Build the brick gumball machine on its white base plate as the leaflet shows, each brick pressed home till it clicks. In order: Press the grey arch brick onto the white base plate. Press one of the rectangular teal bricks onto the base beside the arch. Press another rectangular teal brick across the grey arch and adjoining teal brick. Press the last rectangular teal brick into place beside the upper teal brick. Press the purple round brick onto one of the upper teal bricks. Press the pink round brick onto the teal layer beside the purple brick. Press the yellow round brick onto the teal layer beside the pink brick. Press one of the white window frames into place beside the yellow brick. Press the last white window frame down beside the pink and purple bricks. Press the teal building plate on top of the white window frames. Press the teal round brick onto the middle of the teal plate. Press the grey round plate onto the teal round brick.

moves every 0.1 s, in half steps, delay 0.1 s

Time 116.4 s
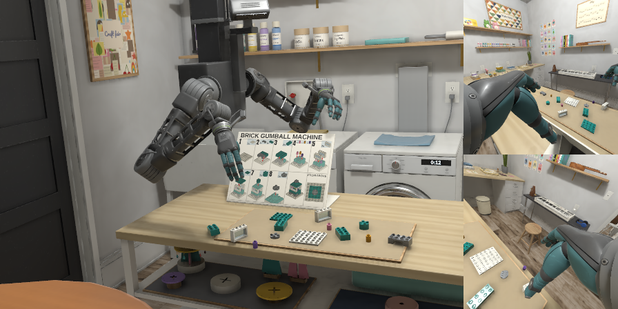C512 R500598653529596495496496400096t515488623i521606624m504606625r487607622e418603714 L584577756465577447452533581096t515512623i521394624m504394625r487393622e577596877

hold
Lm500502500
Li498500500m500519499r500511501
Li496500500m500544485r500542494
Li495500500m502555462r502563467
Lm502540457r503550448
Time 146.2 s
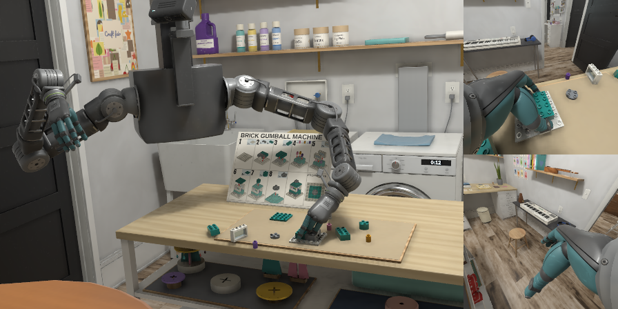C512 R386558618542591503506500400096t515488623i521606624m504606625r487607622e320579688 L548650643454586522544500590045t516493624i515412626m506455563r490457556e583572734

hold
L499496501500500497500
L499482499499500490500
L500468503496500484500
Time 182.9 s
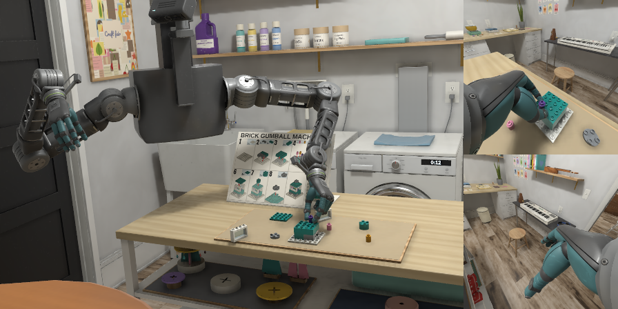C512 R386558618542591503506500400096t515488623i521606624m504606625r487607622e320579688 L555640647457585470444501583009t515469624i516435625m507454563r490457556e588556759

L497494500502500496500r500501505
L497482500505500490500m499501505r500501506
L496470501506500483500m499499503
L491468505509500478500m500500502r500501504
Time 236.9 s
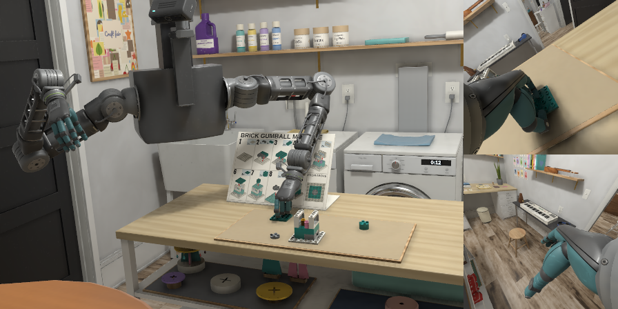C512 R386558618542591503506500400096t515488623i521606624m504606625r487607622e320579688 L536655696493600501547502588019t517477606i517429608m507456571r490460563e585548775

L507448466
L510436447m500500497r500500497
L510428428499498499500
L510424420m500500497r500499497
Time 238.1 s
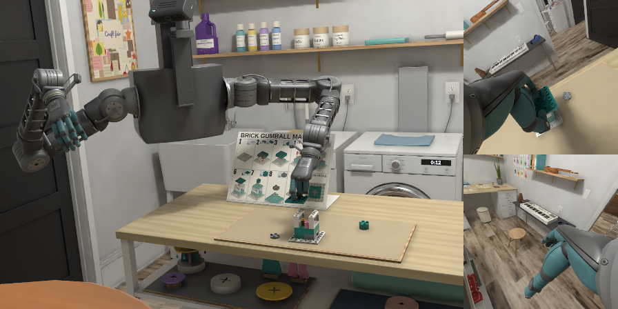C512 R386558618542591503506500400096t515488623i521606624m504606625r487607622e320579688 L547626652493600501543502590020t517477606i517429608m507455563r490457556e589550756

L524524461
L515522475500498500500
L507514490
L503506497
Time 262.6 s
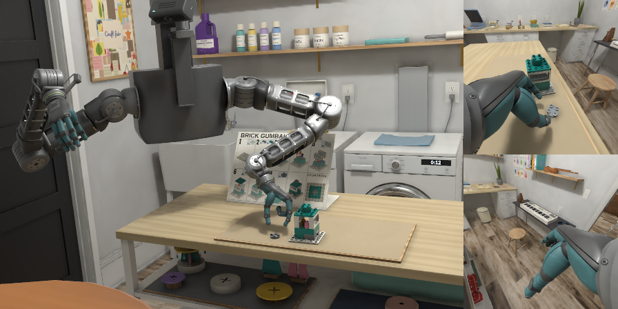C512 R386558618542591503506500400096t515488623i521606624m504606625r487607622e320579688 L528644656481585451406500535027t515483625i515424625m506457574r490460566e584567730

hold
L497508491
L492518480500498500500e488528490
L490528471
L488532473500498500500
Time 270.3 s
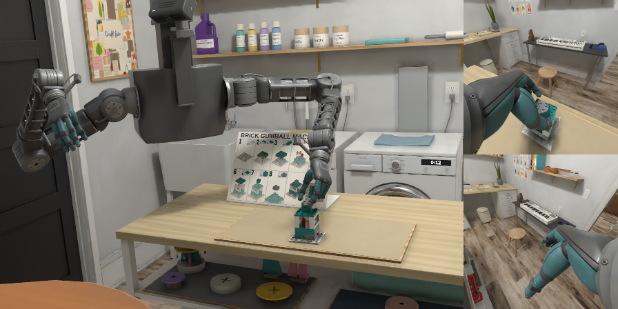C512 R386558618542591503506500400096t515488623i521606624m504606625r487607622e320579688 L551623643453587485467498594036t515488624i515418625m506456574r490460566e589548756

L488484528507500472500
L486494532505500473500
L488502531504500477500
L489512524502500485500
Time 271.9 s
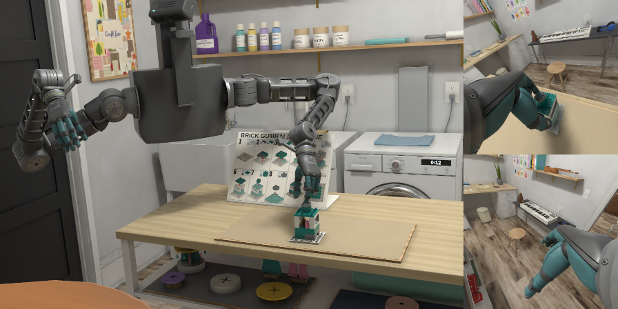C512 R386558618542591503506500400096t515488623i521606624m504606625r487607622e320579688 L549622651476596488467503594037t515488624i514418626m506456574r490460566e589548760

Li501500499
hold
hold
L500480500t500506500i501494500
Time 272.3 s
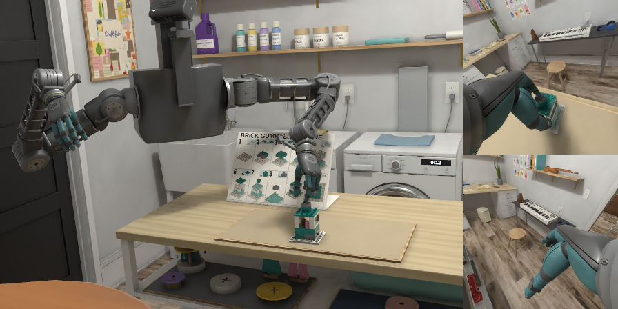C512 R386558618542591503506500400096t515488623i521606624m504606625r487607622e320579688 L549622651475596489467502594036t515488624i515418625m506456574r490460566e589547759

L499458501t499510500i500490500
L497430508500500503500t500509500
L494418517498500507500t500505500i500496500
L493410525495500518500
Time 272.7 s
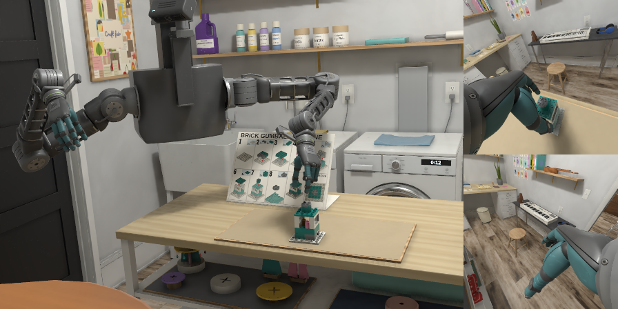C512 R386558618542591503506500400096t515488623i521606624m504606625r487607622e320579688 L548612652474596489466502594050t515497624i515409625m506456574r490460566e588547762

L492414529493502525500
L492424532492502527500e479506566
L492436527494502522500e478512553
L492454521495500518500
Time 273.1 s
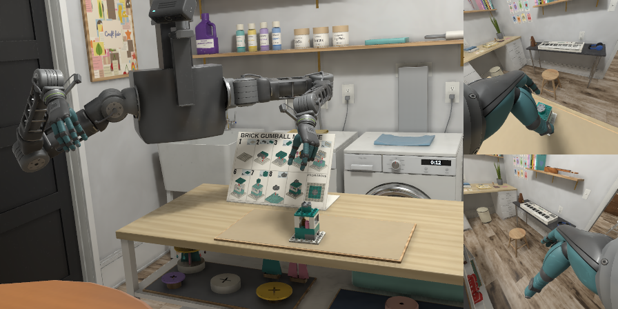C512 R386558618542591503506500400096t515488623i521606624m504606625r487607622e320579688 L546595658460590485467501594051t515499624i515408625m506456574r490460566e585546774

L494466514497500514500
L497484508
hold
hold
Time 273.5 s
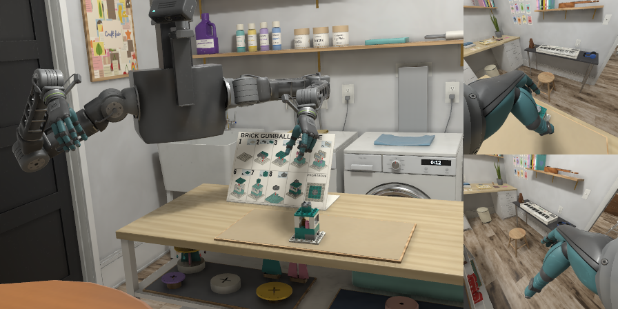C512 R386558618542591503506500400096t515488623i521606624m504606625r487607622e320579688 L545589660453586483467500594051t515499624i515408625m506456574r490460566e583548781

hold
hold
hold
hold
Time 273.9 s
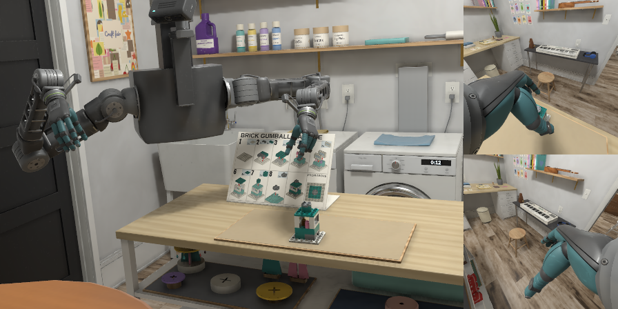C512 R386558618542591503506500400096t515488623i521606624m504606625r487607622e320579688 L545589660453586483467500594051t515499624i515408625m506456574r490460566e583548780

hold
hold
hold
hold
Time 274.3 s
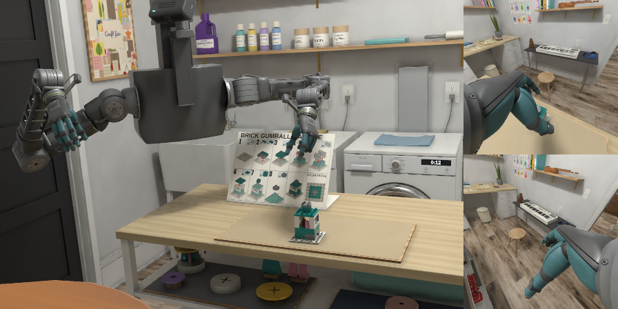C512 R386558618542591503506500400096t515488623i521606624m504606625r487607622e320579688 L545589660453586483467500594051t515499624i515408625m506456574r490460566e583548780

done
